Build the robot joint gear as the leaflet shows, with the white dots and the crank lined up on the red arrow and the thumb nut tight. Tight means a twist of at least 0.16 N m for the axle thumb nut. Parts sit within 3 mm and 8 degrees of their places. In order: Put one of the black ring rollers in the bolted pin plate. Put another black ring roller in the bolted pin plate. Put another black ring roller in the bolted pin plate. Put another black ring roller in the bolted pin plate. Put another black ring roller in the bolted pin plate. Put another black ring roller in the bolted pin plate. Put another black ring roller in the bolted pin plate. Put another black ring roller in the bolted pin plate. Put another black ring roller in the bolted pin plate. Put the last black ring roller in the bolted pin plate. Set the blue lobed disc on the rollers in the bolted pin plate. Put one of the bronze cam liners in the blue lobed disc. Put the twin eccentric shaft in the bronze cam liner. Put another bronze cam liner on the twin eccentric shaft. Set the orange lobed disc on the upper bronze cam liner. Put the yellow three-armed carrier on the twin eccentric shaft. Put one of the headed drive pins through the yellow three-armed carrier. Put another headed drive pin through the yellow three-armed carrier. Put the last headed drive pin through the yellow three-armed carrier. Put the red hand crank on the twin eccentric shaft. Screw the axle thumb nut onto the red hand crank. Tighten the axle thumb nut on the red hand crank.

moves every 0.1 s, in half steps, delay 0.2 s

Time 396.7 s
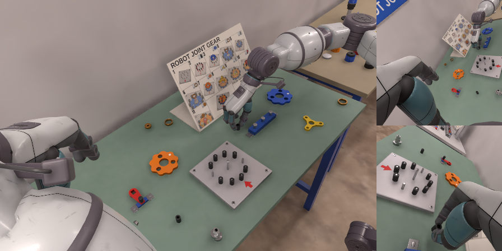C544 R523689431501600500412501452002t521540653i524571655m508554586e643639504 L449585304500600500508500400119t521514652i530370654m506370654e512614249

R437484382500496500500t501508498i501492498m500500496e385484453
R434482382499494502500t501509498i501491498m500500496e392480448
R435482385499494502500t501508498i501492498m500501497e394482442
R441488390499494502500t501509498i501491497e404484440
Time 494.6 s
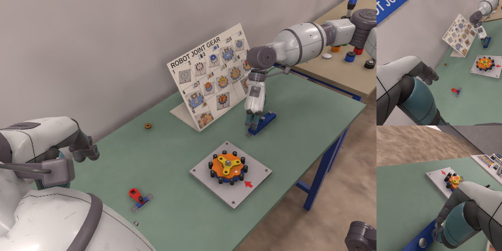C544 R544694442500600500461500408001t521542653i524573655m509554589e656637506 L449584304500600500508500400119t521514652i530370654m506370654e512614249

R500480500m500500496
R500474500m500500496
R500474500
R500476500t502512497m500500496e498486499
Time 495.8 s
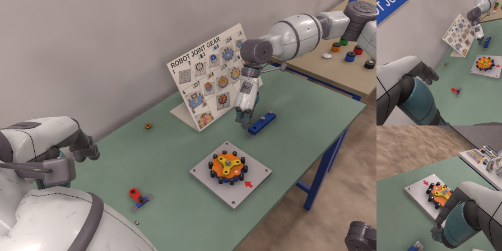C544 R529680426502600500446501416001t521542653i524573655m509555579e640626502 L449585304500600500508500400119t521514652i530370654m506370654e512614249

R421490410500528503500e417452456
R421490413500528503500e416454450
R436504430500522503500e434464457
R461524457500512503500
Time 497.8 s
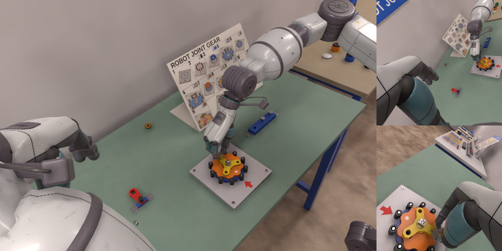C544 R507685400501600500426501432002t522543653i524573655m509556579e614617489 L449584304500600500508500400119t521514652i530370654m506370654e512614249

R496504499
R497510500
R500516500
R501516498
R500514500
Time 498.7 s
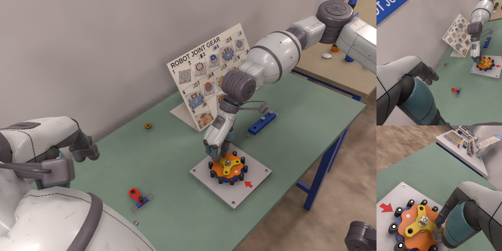C544 R507689400501600500426501432002t522543653i524573655m509556578e614619489 L449584304500600500508500400119t521514652i530370654m506370654e512614249

hold
hold
hold
hold
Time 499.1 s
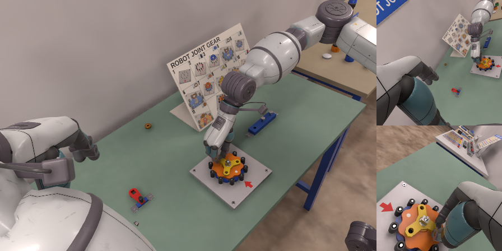C544 R507690400501600500426501432002t522543653i524573655m509556578e613619489 L449585304500600500508500400119t521514652i530370654m506370654e512614248

Rt501509498i501491497
Rt500503499i500497499
Rt500499500i500501500
hold
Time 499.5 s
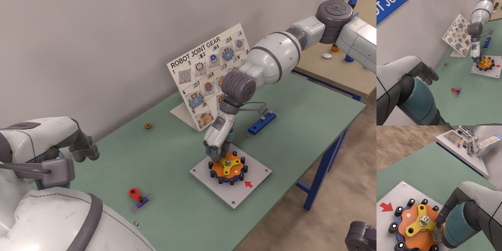C544 R507690400501600500426501432002t522542653i524573655m509556578e613619489 L449584304500600500508500400119t521514652i530370654m506370654e512614248

Ri500501500
Rt500499500
Rt501497500i500503500
Rt500493500i499508500m500498503
Rt500492500m500499504
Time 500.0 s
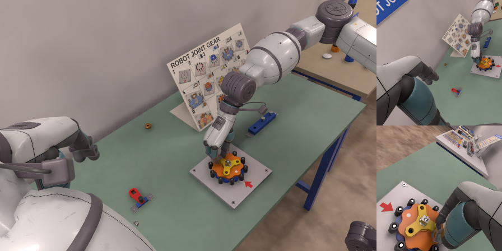C544 R507690400501600500426501432005t522540653i524575655m509556578e613619489 L449584304500600500508500400119t521514652i530370654m506370654e512614248

Rt499496500i499505500m500499510
Rt500499500m500501506
Rm500500504
Ri500499500m500500503
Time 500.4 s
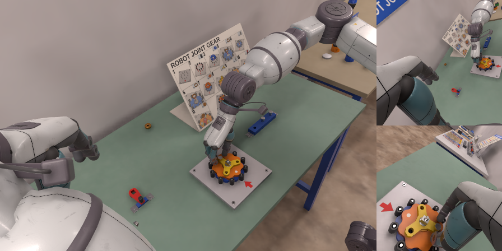C544 R507690400501600500426501432015t521533653i523583655m509554586e613619489 L449584304500600500508500400119t521514652i530370654m506370654e512614248

Rm500500503
Rm500500503
Rm500500503
hold
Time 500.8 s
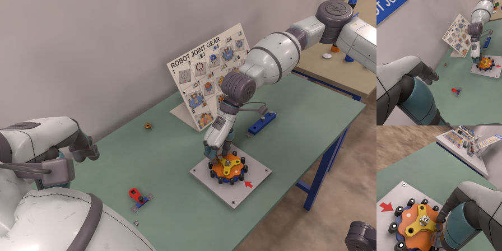C544 R507690400501600500426501432014t522534653i523582655m509555591e613619489 L449584304500600500508500400119t521514652i530370654m506370654e512614248

R502496501t500499500i500501500m500500502
R508474509500498500500
R522454524500496500500
R553462555499488502500e568502537
R583486585499478502500e597526553
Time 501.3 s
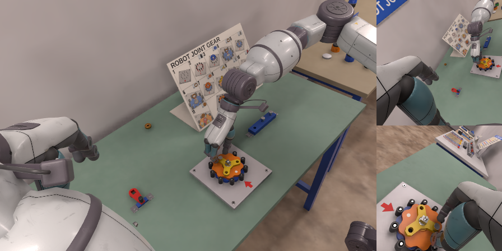C544 R509685402501600500427501431016t521533653i523583655m509555593e617618490 L449585304500600500508500400119t521514652i530370654m506370654e512614248

R596500604498474499500e610542556
R597502605498474499500e611544549
R598506604500474497500e611546541
R597502602500474497500e611538533
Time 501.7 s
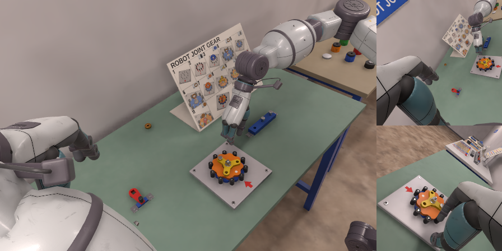C544 R527683422499600500440499420016t521533653i523583655m509555593e639625501 L449584304500600500508500400119t521514652i530370654m506370654e512614249

R597504602500474497500e603534524
R591506600500476497500e594524516
R571522578500480497500e568526510
R545534549500486497500e540522505
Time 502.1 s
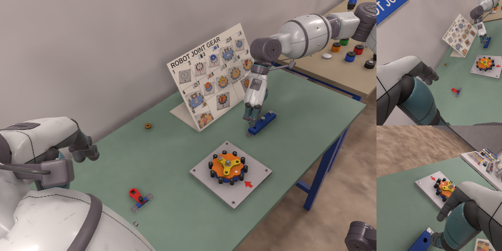C544 R547684443498600499455499411016t521533653i523583655m509555593e662633507 L449584304500600500508500400119t521514652i530370654m506370654e512614249

R520528522501494496500
hold
R500502500
hold
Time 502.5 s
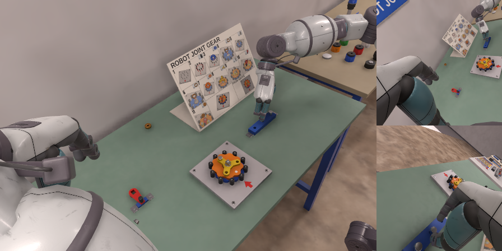C544 R553689450500600499460499408016t521533653i523583655m509555593e668636508 L449584304500600500508500400119t521514652i530370654m506370654e512614249

R502504501
R502520501
R499536502
R499530502
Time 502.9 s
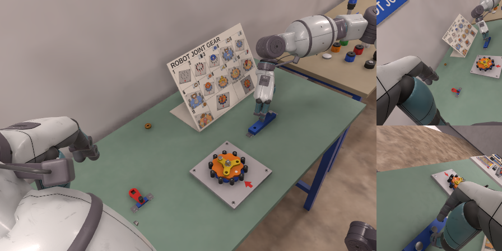C544 R553690450500600500460500408016t521533653i523583655m509555593e668636508 L449584304500600500508500400119t521514652i530370654m506370654e512614249

hold
hold
hold
hold
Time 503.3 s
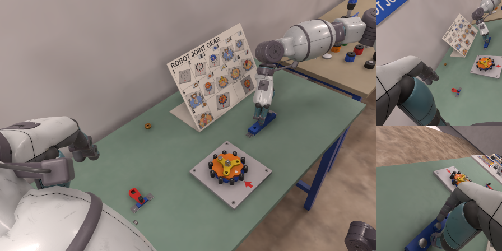C544 R553694450500600500460500408016t521533653i523583655m509555593e667638508 L449584304500600500508500400119t521514652i530370654m506370654e512614249

R500500500t500502500i500497500
Rt500505500i500493500
Rt500505500
Rt500504500i501493500
Rt500504500i501493500
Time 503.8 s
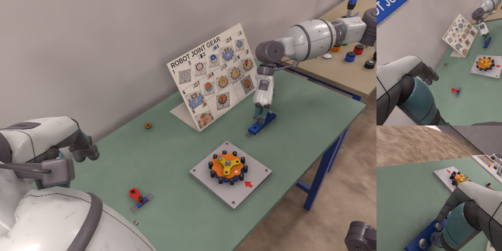C544 R553694450500600500460500408011t521536653i523579655m509555593e667638508 L449584304500600500508500400119t521514652i530370654m506370654e512614249

Rt500504500i501493500
Rt500504500i501493500
Rt500502499i501495498
Rt500507498i501491497m500500497
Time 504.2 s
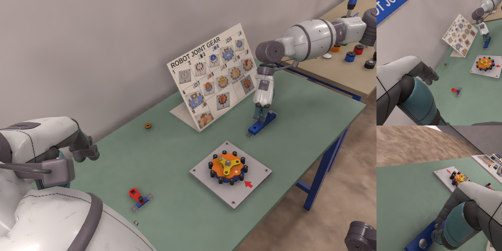C544 R553694450500600500460500408004t522539653i524573656m509555593e667638508 L449584304500600500508500400119t521514652i530370654m506370654e512614249

Rt501512496i502487495m500499496
Rt501513496
R500492500t502514496i503486495m500500496
R500484500m500500496
